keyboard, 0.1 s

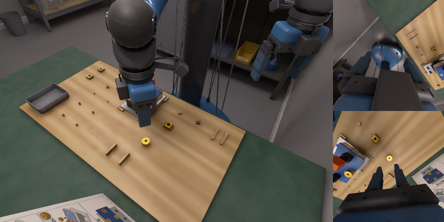R -53 347 295, 0 100 -1, 31 -1 -95, 33. L 284 279 384, 0 100 0, -100 0 -10, 94. Base. Camera 481, 1 74 67, 100 -2 0

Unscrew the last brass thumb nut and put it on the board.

R> a5 r3 w16 e12
